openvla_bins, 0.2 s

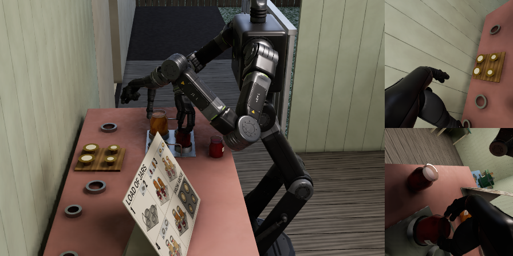R -37 3 2086, -24 94 23, 48 32 -82, 42, tips 15 18 124, 24 75 125, 7 75 125, -10 43 56, -22 42 51. L -188 -69 1709, -33 89 32, 74 45 -50, 96, tips 15 12 123, 23 -106 124, 6 -106 125, -10 -40 66, -21 -39 60. Base. Camera 1026, 1 -90 -44

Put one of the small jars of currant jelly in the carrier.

127 137 132 128 128 128 72 128 128 128 128 128 128 128 128 128 128 128 128 128 128 128 128 128 128 128 128 128 255 128 128 128 128 128 128 128 128 128 128 128 128 128 128 128 128 128 128
